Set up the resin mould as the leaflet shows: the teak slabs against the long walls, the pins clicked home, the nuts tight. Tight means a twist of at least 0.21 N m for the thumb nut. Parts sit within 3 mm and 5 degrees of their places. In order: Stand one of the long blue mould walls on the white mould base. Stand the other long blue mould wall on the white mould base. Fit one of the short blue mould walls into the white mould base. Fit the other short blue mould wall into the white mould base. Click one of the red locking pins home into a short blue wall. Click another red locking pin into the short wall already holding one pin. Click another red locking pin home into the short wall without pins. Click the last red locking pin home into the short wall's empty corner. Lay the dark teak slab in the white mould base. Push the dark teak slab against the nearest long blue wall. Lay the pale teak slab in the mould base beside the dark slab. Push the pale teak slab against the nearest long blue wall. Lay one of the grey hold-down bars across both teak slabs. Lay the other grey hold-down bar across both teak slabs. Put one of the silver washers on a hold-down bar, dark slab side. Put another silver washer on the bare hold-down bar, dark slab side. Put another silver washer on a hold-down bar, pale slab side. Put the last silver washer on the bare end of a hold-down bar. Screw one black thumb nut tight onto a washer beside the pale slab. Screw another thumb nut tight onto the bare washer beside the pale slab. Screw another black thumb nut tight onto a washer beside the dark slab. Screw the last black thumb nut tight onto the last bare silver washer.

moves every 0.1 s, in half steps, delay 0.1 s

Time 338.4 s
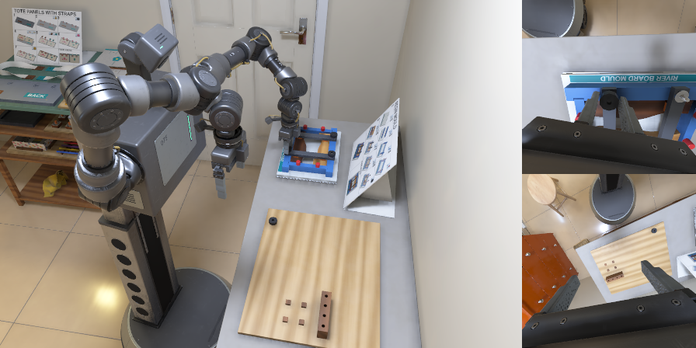C542 R480697463500600500533500594110e425610425 L525800620500600500531500595030e492701661

L498500499
L498500499500502500500
L498500499500516500500
L498500499500536500500
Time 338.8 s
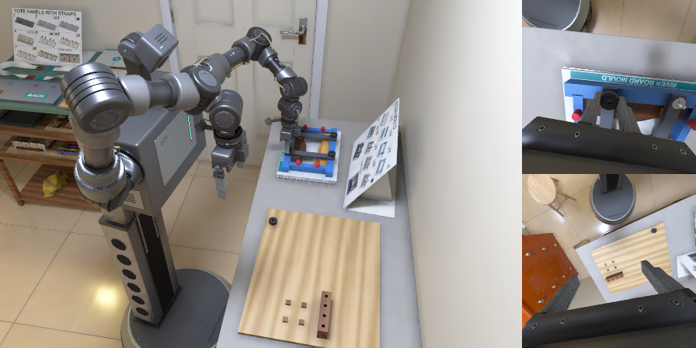C542 R480697463500600500533500594110e425610425 L525800620500600500533500594029e492701661

L498500499500568500500
L498500499500596500500
L498500499500614500500
L498500499500620500500e502496501
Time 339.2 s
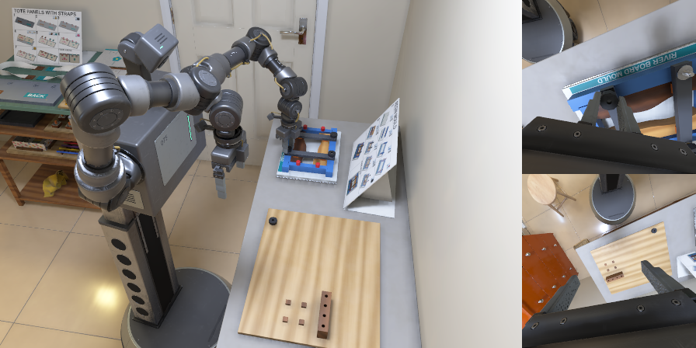C542 R480697463500600500533500594110e425610425 L525800620500600500582500557029e492701661

L500500500500622500500
L500500500500622500500
L500500500500622500500
L500500500500622500500
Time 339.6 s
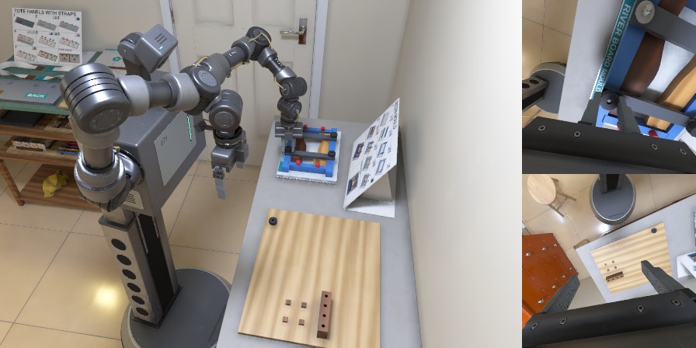C542 R480697463500600500533500594110e425610425 L525800620500600500596500474029e492700661

L500500500500622500500
L500500500500622500500e505494497
Re496500505 L503498500500622500500
L503498500501620498500
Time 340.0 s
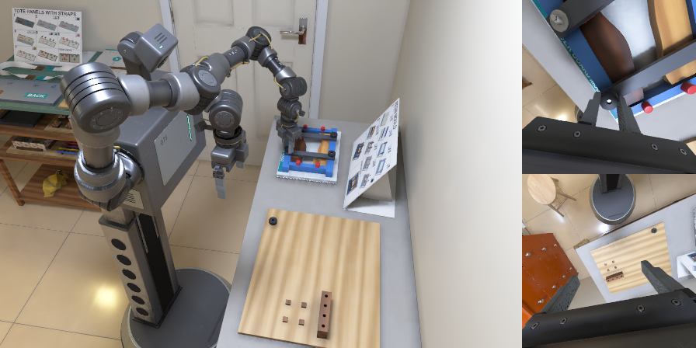C542 R480697463500600500533500594110e425610426 L525800620500600500541500409029e492700661

L501498498501622498500e504500498
L501498498501622498500
L501498498500622500500
L501498498500622500500
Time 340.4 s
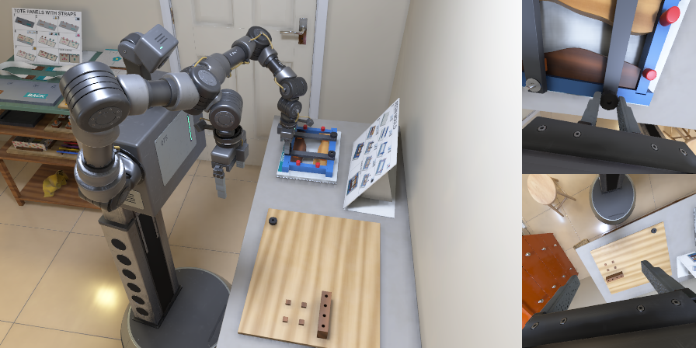C542 R480697463500600500533500594110e425610426 L525800620500600500456500410029e492700661

L501498498501620498500
L503498497500614500500
L503498497498592499500
L501498496498568499500e503496500
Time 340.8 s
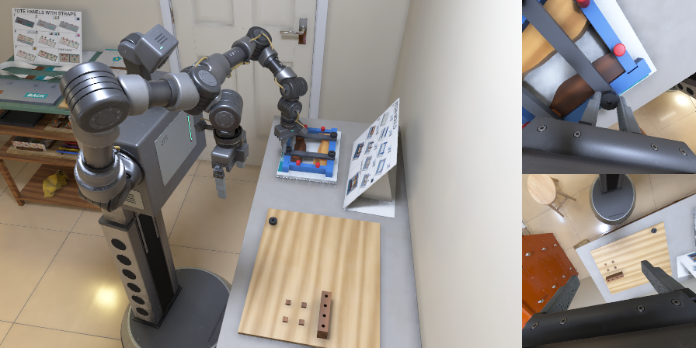C542 R480697463500600500533500594110e425610426 L525800620500600500406500466031e492700661

L500498500500536500500
L500498500500516500500
hold
hold
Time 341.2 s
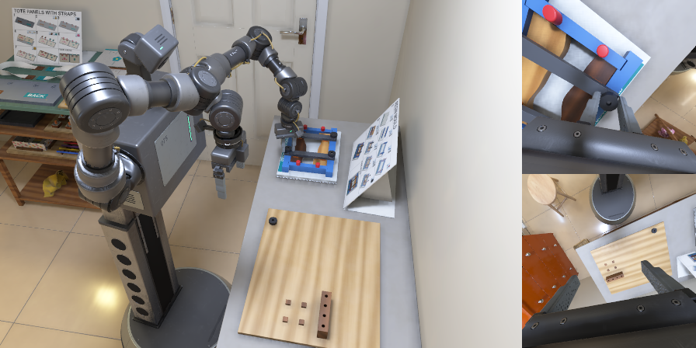C542 R480697463500600500533500594110e425610426 L525800620500600500402500482031e492700661

L500498500500500500510
L500498500500500500508
hold
L499500502
L500498500
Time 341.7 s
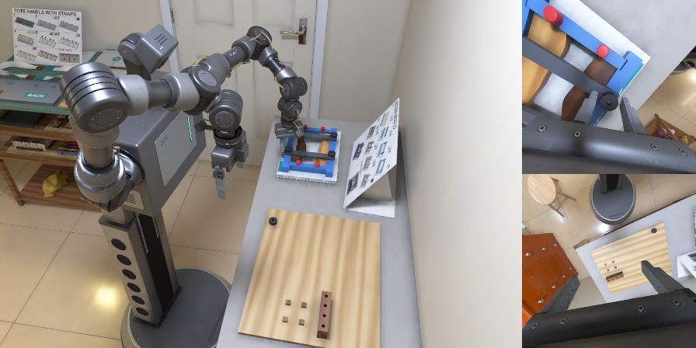C542 R480697463500600500533500594110e425610426 L525800620500600500402500482039e492700661

L500488497
L504476490500494500500
L508468467500480500500
L514468438500462500511
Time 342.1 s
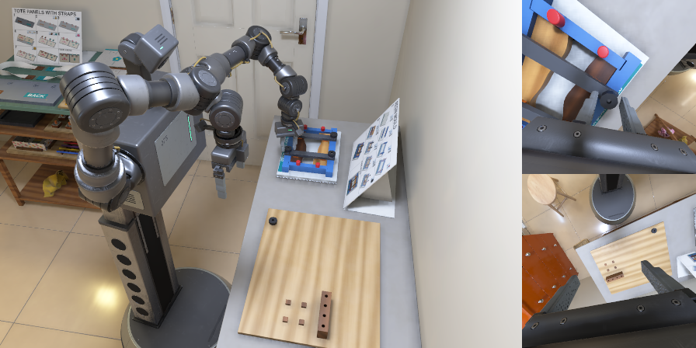C542 R480697463500600500533500594110e425610426 L525797619500600500402500479039e493699660

L520478404502442501500
L523492379502424501500e604490418
L516500366500416500500e606492404
L507500365500412500500
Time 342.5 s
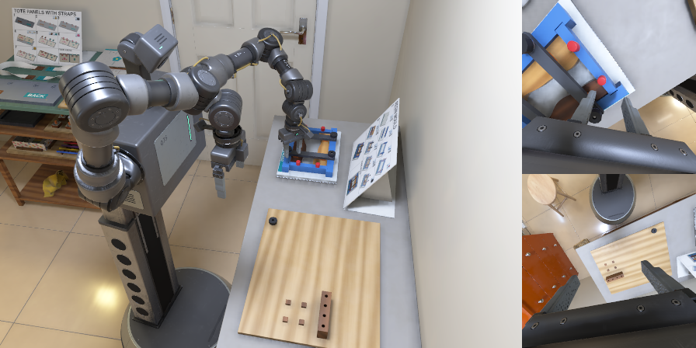C542 R480697463500600500533500594110e425610426 L530793598500600500421500439050e512697645

L491500367500412500500
L483498371500412500500
L473498373498412499500
L463500372498412499500e559506371
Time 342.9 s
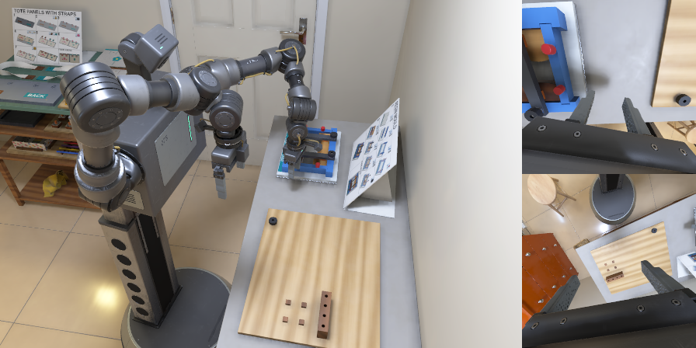C542 R480697463500600500533500594110e425610426 L528793570500600500473500404050e529699621

L452502376500412500500e552500362
L444502379499412502500e540492351
L437516389499418502500e526506358
L435532404500426500500
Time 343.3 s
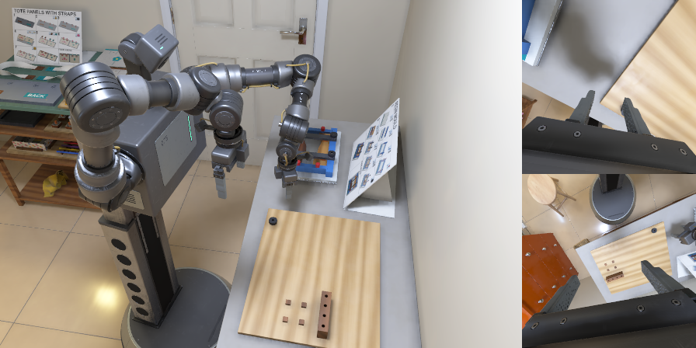C542 R480697463500600500533500594110e425610426 L518794544500600500534500406050e538699591

L447548430500444500500
L466552454498464499500
L484542478497482500500
L494522495
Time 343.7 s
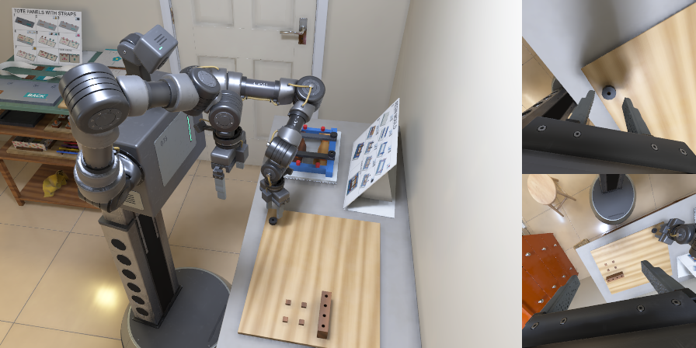C542 R480697463500600500533500594110e425610426 L508804531500600500565500424050e538709576

L499508502500500500500
hold
hold
hold
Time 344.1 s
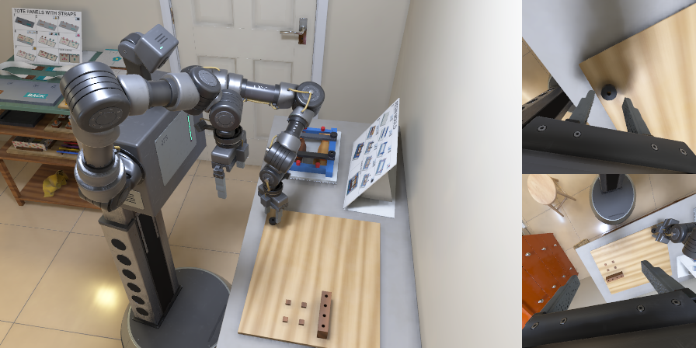C542 R480697463500600500533500594110e425610426 L508806531500600500565500424050e537710576

L502516501500500500495
L503532503
L502538504
L502530501
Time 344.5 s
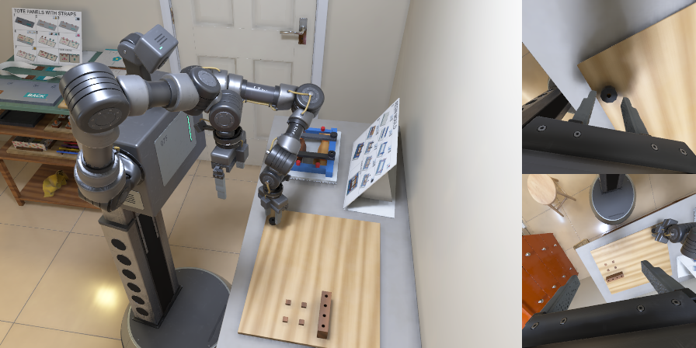C542 R480697463500600500533500594110e425610426 L508810531500600500565500424045e537714577

L500518500
hold
hold
L500500500500500500473
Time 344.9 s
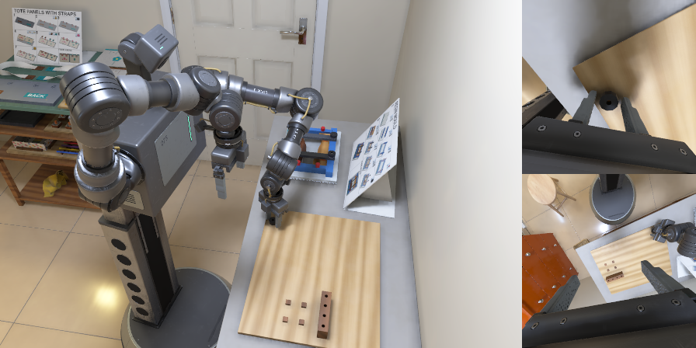C542 R480697463500600500533500594110e425610426 L508813531500600500565500424045e536716577

hold
hold
hold
L500498500
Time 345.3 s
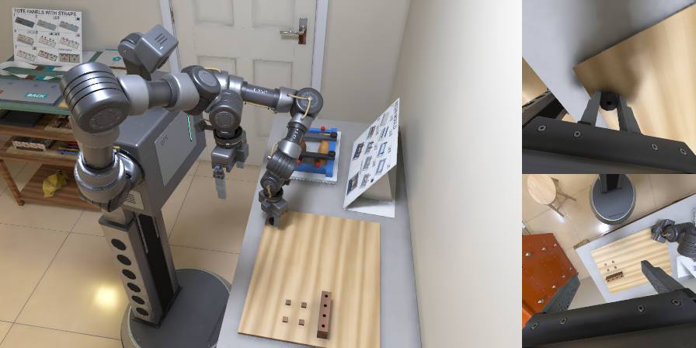C542 R480697463500600500533500594110e425610426 L508813531500600500565500424030e536716577

L500486500
L500470500
L500446500
L500426500
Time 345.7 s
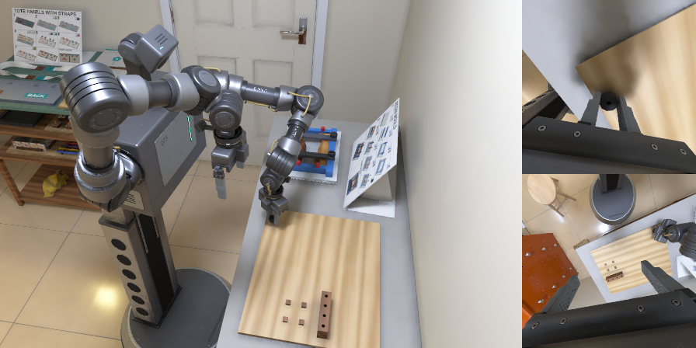C542 R480697463500600500533500594110e425610426 L508805531500600500565500424030e537712577

L500420500e508430497
L498430499e507426492
L500454500e504442493
L500478500e502464491
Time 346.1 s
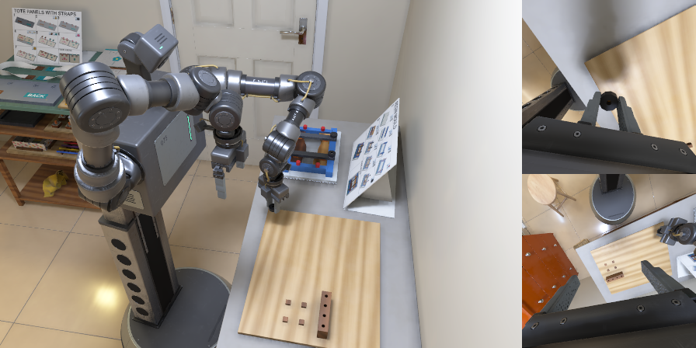C542 R480697463500600500533500594110e425610426 L508793531500600500565500424030e538698576

Le500482494
L500498500
hold
hold
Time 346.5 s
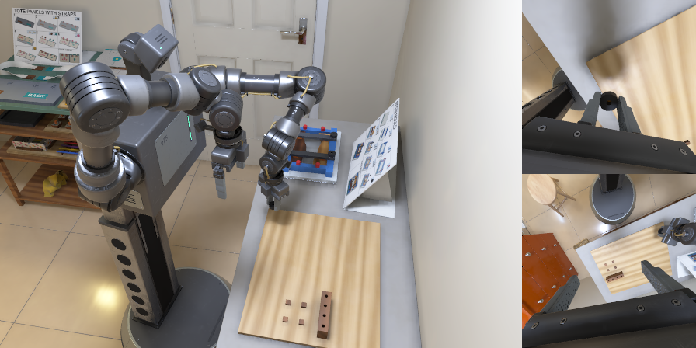C542 R480697463500600500533500594110e425610426 L508792531500600500565500424030e538695575

L511498512500488500500
L527498529500474500500
L551500558500452500500
L568500583500434500500
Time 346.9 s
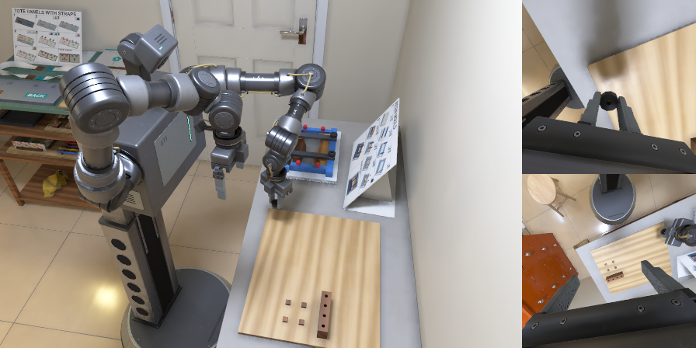C542 R480697463500600500533500594110e425610426 L514792537500600501578500438030e538695584

L578500603498418499500
L577500612498410499500e470492638
L569500616501408498500e463492624
L565498618501408498500e454496619
